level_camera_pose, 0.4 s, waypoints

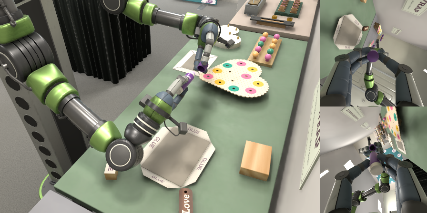R 46 413 575, 54 -2 84, -29 93 21, 13, tips 0 -14 144, 12 16 146, -12 15 146. L 109 407 660, -23 32 -92, 17 -92 -36, 15, tips 0 17 145, 12 -16 146, -12 -15 146. Base. Camera 601, -2 65 76, 100 3 0
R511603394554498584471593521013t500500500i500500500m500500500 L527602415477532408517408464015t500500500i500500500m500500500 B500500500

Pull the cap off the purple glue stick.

R508610391551532580454589494000t500520491i500479491m500484494 L527616400483557419493418444001t500485494i500512496m500512495
